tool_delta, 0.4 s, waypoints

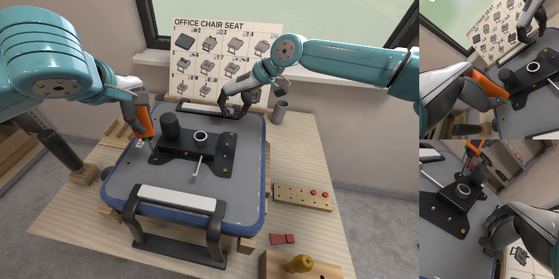R 74 365 437, -1 100 0, -95 -1 30, 26, tips 15 26 124, 23 67 125, 6 67 125. L -156 276 304, -2 100 4, -1 4 -100, 34, tips 25 -20 124, 22 -72 125, 6 -67 124. Base. Camera 645, 0 75 67, 100 0 0

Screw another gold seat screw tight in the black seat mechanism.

R499500500500500500501t500500500i500500500m500499500 L502501492498499480486t490457483i499524493m499517492
